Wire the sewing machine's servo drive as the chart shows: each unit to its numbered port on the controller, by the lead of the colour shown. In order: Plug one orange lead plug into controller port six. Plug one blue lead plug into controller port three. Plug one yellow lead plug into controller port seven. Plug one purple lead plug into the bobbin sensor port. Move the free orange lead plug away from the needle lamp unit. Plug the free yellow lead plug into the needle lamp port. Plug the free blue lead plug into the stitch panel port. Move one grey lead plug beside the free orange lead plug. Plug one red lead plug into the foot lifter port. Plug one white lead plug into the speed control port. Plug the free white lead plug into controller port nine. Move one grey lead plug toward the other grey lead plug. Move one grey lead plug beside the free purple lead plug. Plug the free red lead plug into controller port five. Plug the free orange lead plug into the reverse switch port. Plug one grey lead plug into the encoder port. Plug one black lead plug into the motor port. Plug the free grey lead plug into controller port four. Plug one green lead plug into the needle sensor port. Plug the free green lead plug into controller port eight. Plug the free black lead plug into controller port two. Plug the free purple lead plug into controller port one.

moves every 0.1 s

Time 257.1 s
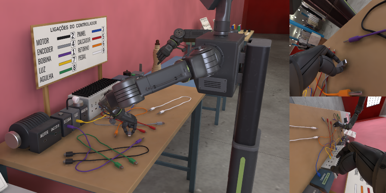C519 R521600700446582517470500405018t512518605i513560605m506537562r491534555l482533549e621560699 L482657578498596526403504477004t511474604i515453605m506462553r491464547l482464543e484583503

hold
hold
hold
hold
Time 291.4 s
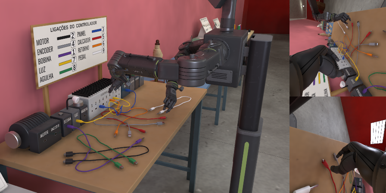C519 R528647628452587485527498404017t513518605i513561606m505536562r492533555l482533550e565584721 L465600565449582527453500412017t513482604i513440605m506464562r492466556l482467550e537560495

hold
hold
hold
R498510500
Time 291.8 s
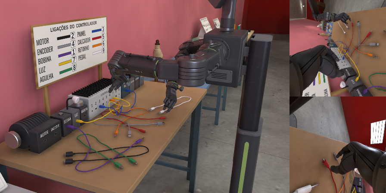C519 R528647628452587485527498404017t513518605i513561606m505536562r492533555l482533550e566584722 L465600565449582527453500412017t513482604i513440605m506464562r492466556l482467550e537560495

R495520500
R493528500
R494528500
R496521500
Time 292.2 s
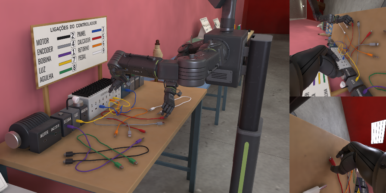C519 R525656628453587485527498404017t513518605i513561606m505536562r492533555l482533550e564587720 L465600565449582527453500412017t513482604i513440605m506464562r492466556l482467550e537560495

R498512500
hold
R501501501
R501501501500501500500
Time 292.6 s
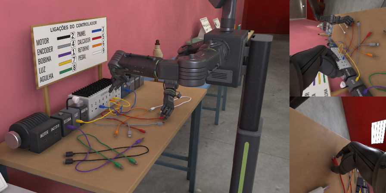C519 R525657628452587485527498404017t512519604i513561606m505536562r492533555l482533550e564588719 L465600565449582527453500412017t513482604i513440605m506464562r492466556l482467550e537560495

hold
hold
hold
Rt501505500i500494500
R501500500
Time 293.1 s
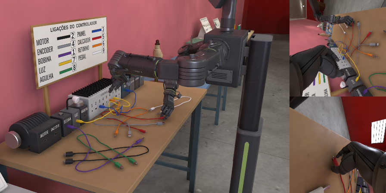C519 R525658628452587486526498404017t512519604i513561606m505536562r492533555l482533550e564589719 L465600565449582527453500412017t513482604i513440605m506464562r492466556l482467550e537560495

Ri500494500
Rt501505500i501493500
Ri501493500
R501500501t501504500i501492499
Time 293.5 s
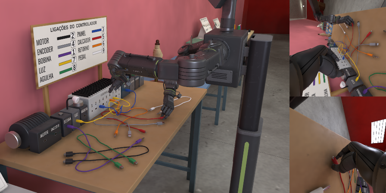C519 R525657628452587485526498404008t512525605i512554606m505536562r492533555l482533550e564589719 L465600565449582527453500412017t513482604i513440605m506464562r492466556l482467550e537560495

Rt501504500i501491499
Rt500505500i501492499
Rt500503500i500496500
Rt501505498i501493497
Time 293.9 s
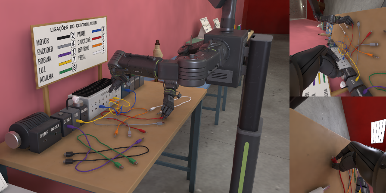C519 R525657628452587485526498404003t512527605i513550607m505536562r492533555l482533550e564589719 L465600565449582527453500412017t513482604i513440605m506464562r492466556l482467550e537560495

R501500501500499500500t502511496i503487495m500500498r500500498l500501498
R503495502500495500500t503518493i504480491m500500497l501500498
R506489503500490500500t503520492i504479490r500500497l501500498
R509485505501484500500t502518494i503482492m500500497l501500498e478456498
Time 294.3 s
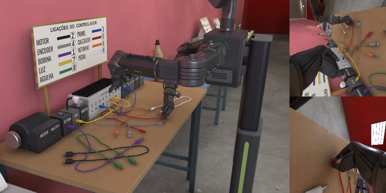C519 R526656628453587483531498405001t513528604i513548605m505536560r492533553l483533548e562585719 L465600565449582527453500412017t513482604i513440605m506464562r492466556l482467550e537560495

R509485507501481500500t502515495i503484494m500500497r500500498e482460498
R510488508501478500500t501518494i503483493r500500498l500500498e493479500 L502499500
R510492508500477500500t502520492i504481491m500500497r500500498l500500498e504498504
R511494507499476500500t502521492i502479490r500500498e509510505
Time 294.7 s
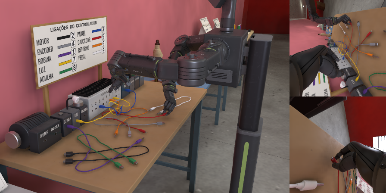C519 R528653630457587476549500413001t512528604i516548606m505536557r492533551l483533546e559576719 L465600565449582527453500412017t513482604i513440605m506464562r492466556l482467550e537559495

R512495507499476500500t504520492m500500498r500500498l500500498
R511496506499476500500m500500498r500501498l500501498
R511497507499476500500
R511499506500476500500
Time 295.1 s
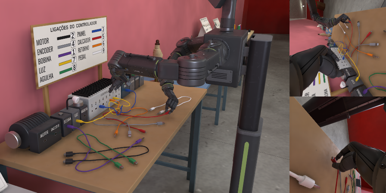C519 R532651632467587463573499432001t512528604i514547606m505537554r492534549l482534543e561580720 L465600565449582527453500412017t513482604i513440605m506464562r492466556l482467550e537560495

R511501507500477500500m500501499r499501499l500501499
R511503507500477500500t503514495i502486494
R510504507500477500500t502509497i501491496m500501499e491502491
R510505507500476500500r500501499
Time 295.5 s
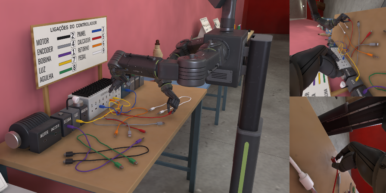C519 R536652634477586455588499453002t513528604i514548606m505538553r491535548l482535543e560582718 L465600565449582527453500412017t513482604i513440605m506464562r492466556l482467550e537560495

R510507506500476500500i501490497
R510510506501477500500r500501499
R509513506501479500500
R507513505501484500500t500509497
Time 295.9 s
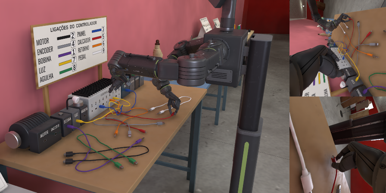C519 R539655636490587451598499478002t514528604i513548606m505538552r492536547l482535542e557583715 L465600565449582527453500412017t513482604i513440605m506464562r492466556l482467550e537559495

R505511503t499509497
R503507502500496500500
hold
Rt500511497i502487495
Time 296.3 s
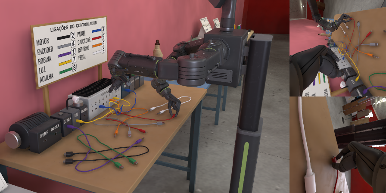C519 R540657637494587450599499486003t513528604i513548606m505538552r491536547l482535542e556585713 L465600565449582527453500412017t513482604i513440605m506464562r492466556l482467550e537559495

Rt501514496i503485494
Rt501516495i503484493
Rt501518494i503482492
R501500501t501519493i503481491
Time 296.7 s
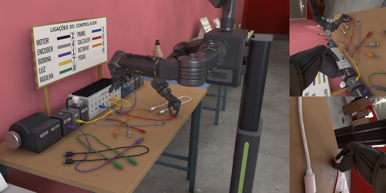C519 R540657637494586450599499486002t513528604i514548606m505538552r491536547l482535542e556585713 L465600565449582527453500412017t513482604i513440605m506464562r492466556l482467550e537559495

R501500501
hold
hold
Rt504518493
